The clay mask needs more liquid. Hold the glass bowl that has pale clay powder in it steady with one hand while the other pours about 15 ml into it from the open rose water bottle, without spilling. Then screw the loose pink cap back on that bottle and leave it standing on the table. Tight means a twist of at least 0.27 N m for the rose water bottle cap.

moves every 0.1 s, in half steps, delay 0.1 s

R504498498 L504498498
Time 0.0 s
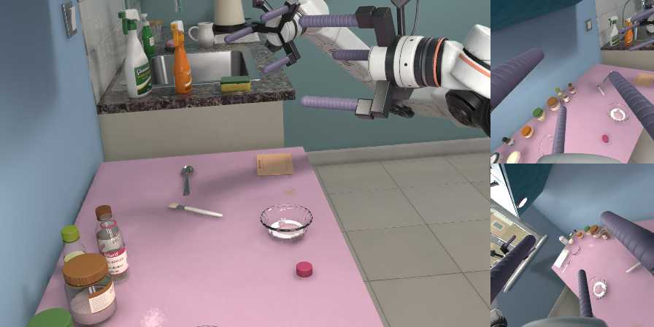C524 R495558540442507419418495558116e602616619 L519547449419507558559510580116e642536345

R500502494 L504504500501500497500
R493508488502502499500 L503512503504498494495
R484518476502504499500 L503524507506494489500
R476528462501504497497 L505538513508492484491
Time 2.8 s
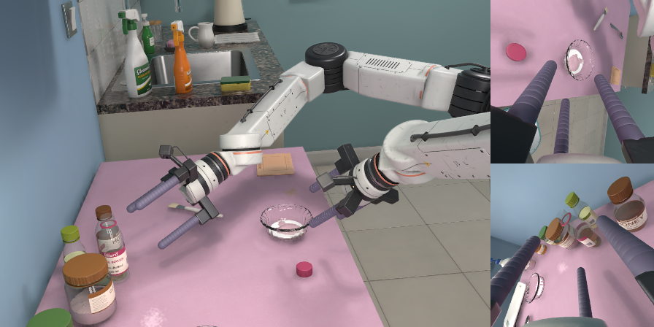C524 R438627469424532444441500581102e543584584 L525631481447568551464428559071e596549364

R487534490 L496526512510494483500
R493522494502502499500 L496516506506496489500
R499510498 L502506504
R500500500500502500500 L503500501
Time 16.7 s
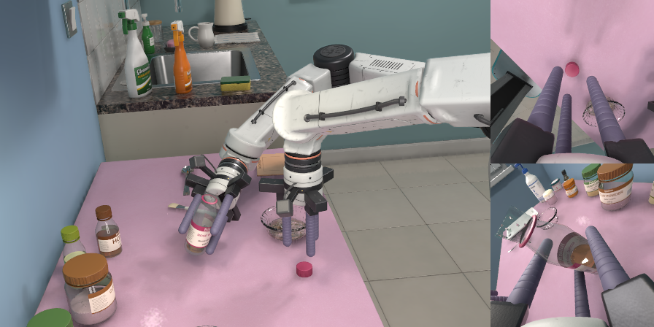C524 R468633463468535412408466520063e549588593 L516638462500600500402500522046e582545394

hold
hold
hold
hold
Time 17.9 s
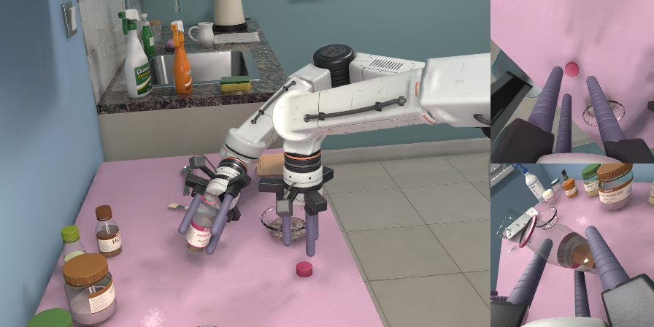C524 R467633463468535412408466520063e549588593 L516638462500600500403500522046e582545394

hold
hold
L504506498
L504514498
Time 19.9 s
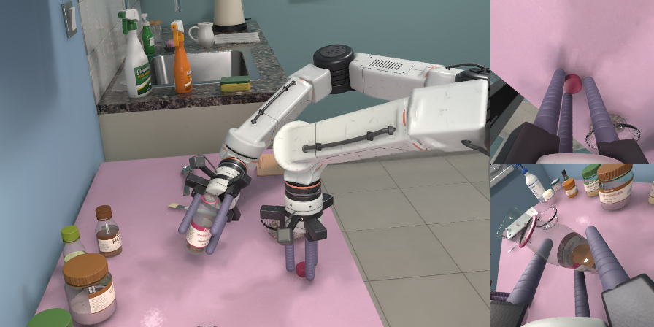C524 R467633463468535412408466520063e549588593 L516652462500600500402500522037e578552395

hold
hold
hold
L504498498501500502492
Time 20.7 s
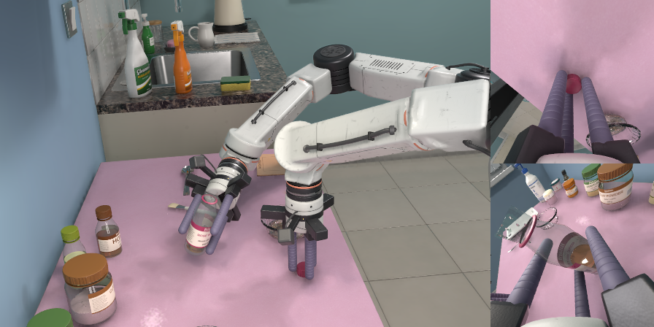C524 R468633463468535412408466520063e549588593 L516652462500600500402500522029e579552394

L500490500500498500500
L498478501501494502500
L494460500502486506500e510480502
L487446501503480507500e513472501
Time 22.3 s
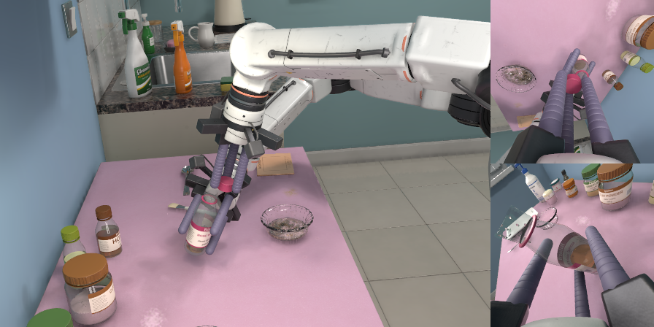C524 R467633463468535412408466520063e549587593 L479608468470595508417479448029e581542407

L481502501504490505500
L494504500
L499500498501498502500
L502498499
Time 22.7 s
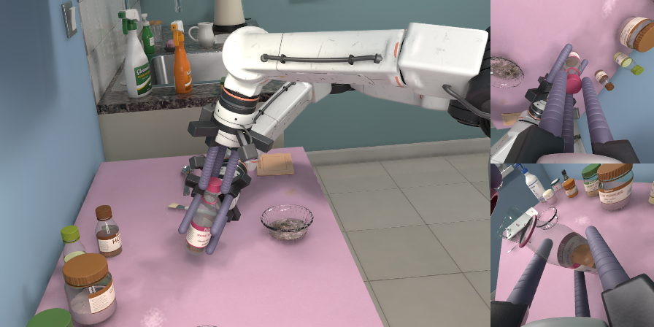C524 R467633463468535412408466520063e549587593 L475608468467594508421478442029e579545409

hold
hold
hold
hold
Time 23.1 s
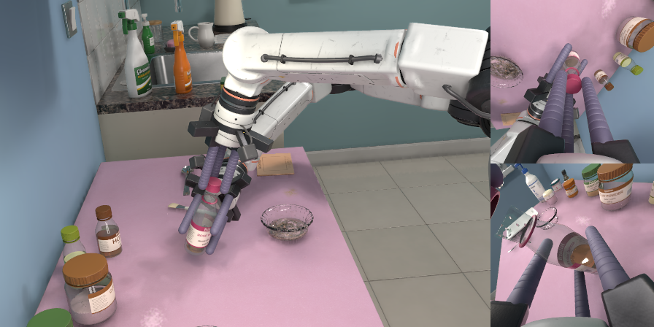C524 R468633463468535412408466520063e549587593 L475608468467594508422478442029e579545409

hold
hold
hold
hold
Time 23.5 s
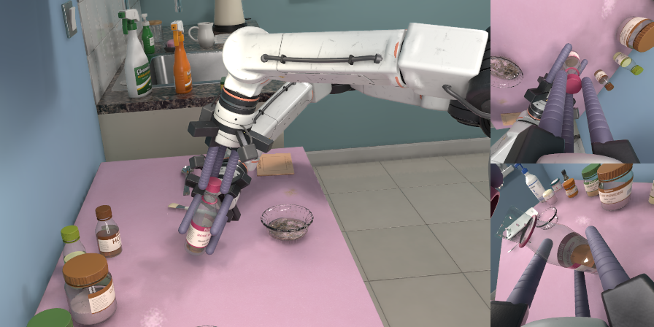C524 R467633463468535412408466520063e549587593 L475608468467594508422478442029e579545409

hold
hold
L504500498502500499490
hold
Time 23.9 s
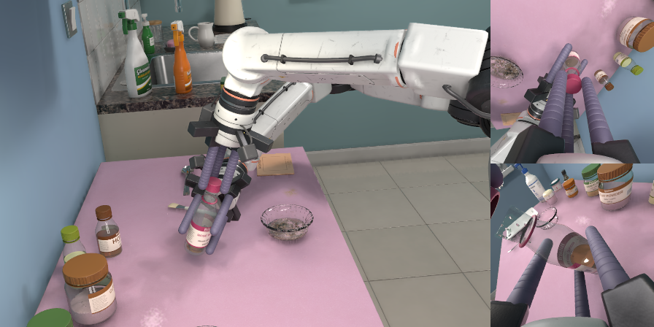C524 R467633463468535412408466520063e549587593 L475608468467594509422478442029e579545409

L501502497
L501504497501500502500
L500508500
L500508500
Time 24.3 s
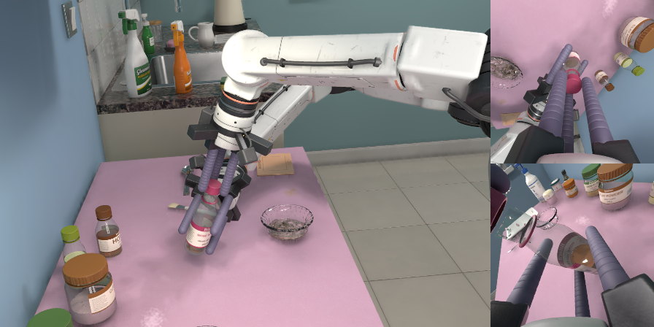C524 R467633463468535412408466520063e549587593 L475610468467594509422478442029e579545409

L500510500
L500508500
L500506500
L500504500
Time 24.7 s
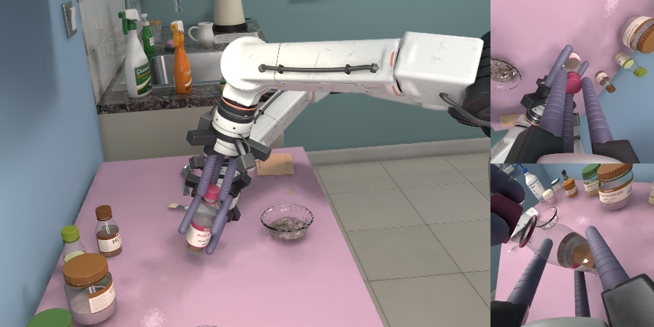C524 R467633463468535412408466520063e549587593 L474612469467594509422478442029e578547409

hold
hold
hold
hold
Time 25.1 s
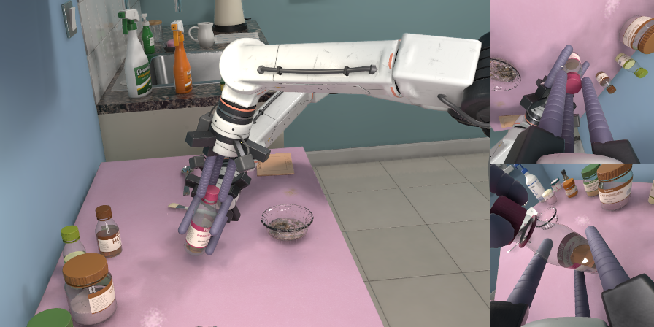C524 R467633463468535412408466520063e549587593 L474613469467594509422479442029e578547409

hold
L502498499501504502500
L502498499493522503500
L502500499485542506500
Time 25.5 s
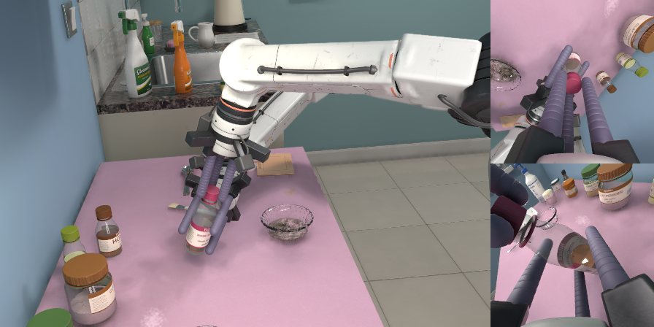C524 R467633463468535412408466520063e549587593 L474613469467594509420478445029e578547409

L502500499482558508500e491518495
L501500497477570507500
L501500497475576508500
L502498499474576511500
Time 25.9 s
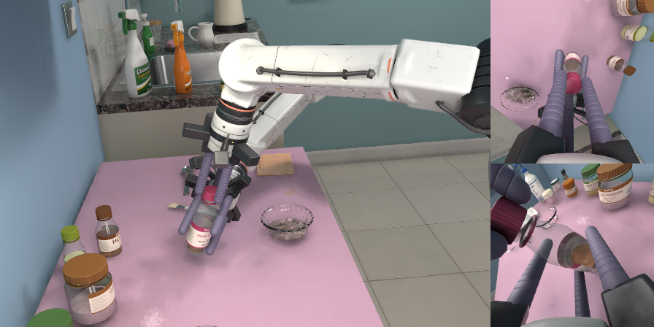C524 R467633463468535412408466520063e549587593 L474613469468594509405468492029e577549408

L502498499474574511500
L502498499475574508500
L502500499475574508500
L502500499476574510500
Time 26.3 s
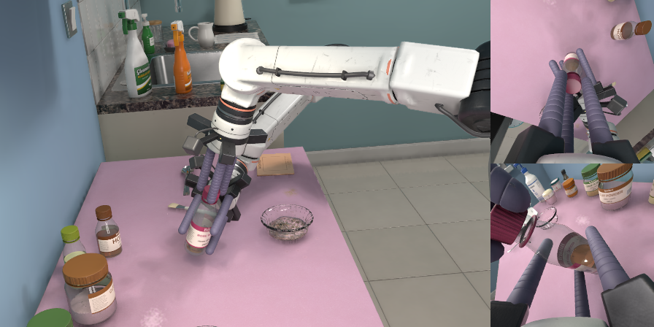C524 R467633463468535412408466520063e549587593 L474613469468594509420468551029e577550408

L502500499475576508500
L502498499475576508500
L502498499476574510500
L504500498475574508500
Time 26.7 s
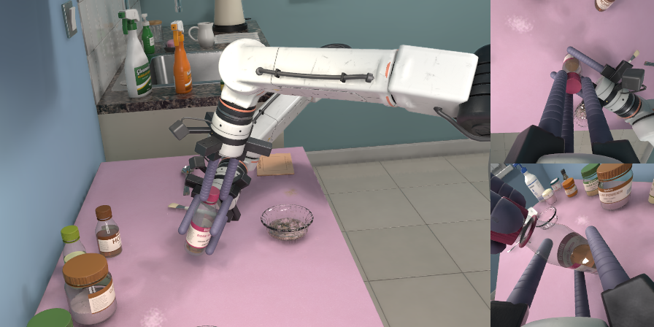C524 R467633463468535412408466520063e549587593 L473613469467594509464479591029e576551407

L504498498475574508500
L502498499475574508500
L502500499475576508500
L502500499475576508500
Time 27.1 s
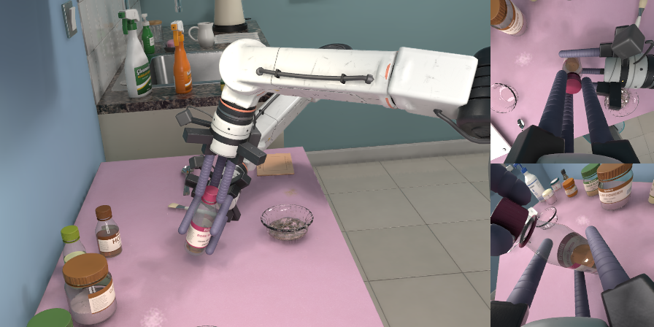C524 R467633463468535412408466520063e549587593 L473613469467594509521498598029e576551407

L504500498475574508500
L504498498475574508500
L502498499475574508500
L502500499475574508500
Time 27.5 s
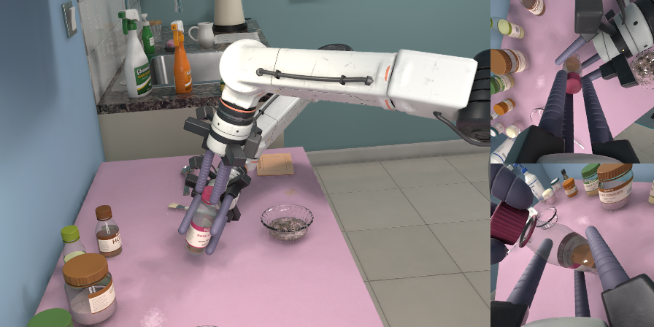C524 R467633463468535412408466520063e549587593 L474613469467594509570518569029e576552406

L502500499473576509500
L502500499473576509500
L502500499475574508500e497504508
L504500498475574508500
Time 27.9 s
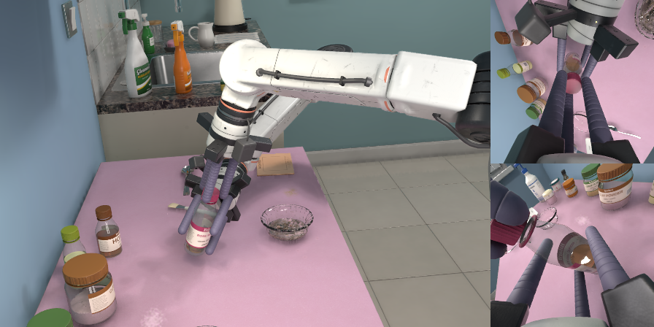C524 R467633463468535412408466520063e549587593 L473613469467594509594531514029e576552406

L504498498473574509500
L502500499475574508500
R502496499 L502500499475574508500
L501500497477568507500
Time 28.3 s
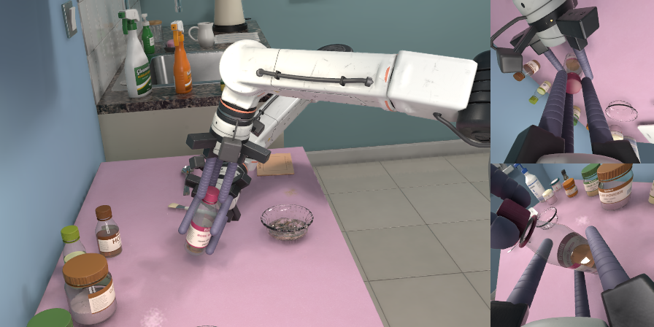C524 R467633463468535412408466520063e549587593 L473613469467594510583534455029e576552406

L502500499481556506500
L504498498484544504500
L504498498489532505500
L502500499491526504500
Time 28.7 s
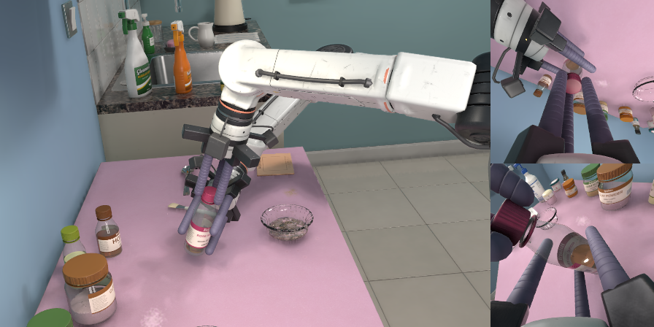C524 R467633463468535412408466520063e549587593 L473613469467594510557528422029e576553406

L502500499493522503500
L504500498494518502500
hold
hold
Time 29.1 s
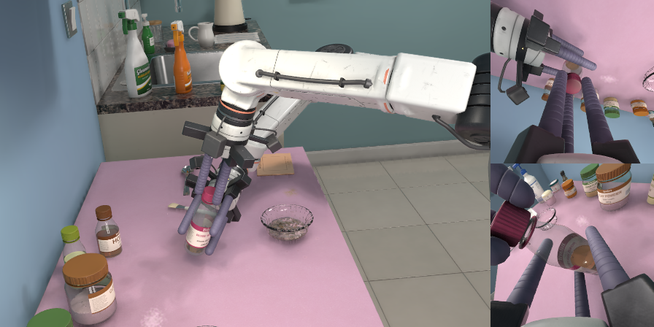C524 R467633463467535412408466521062e549587593 L473613469467594510545525414029e575553406

R504494500500496500490 L501498497498502501500
hold
hold
hold
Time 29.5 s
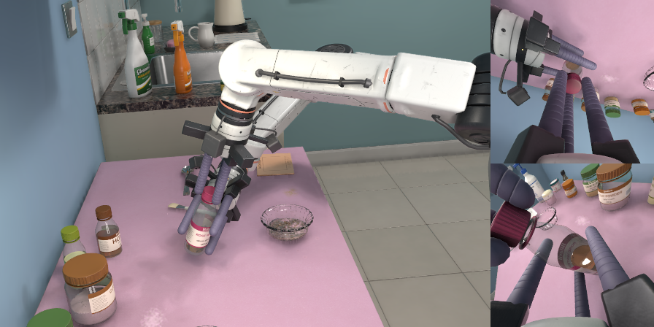C524 R467633463468535412408466520062e549587593 L473613469467594510545524414029e575553406

L503498497498504501500
L503498497496508502500
R504496500 L503500497496508502500
L503500497498506501500
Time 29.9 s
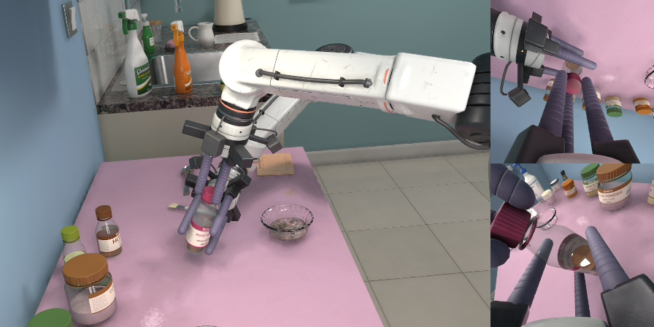C524 R467633463468535412408466520062e549587593 L473613469467594510542524412029e575553406

L502498495498504501500
hold
hold
hold
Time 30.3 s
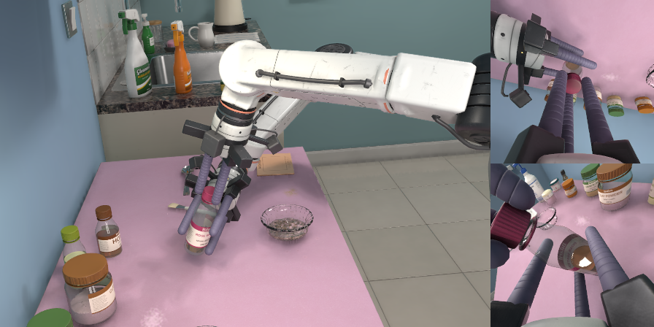C524 R467633463468535412408466520062e549587593 L473613469467594510541523412029e575553406

hold
hold
hold
L503498497498504501500
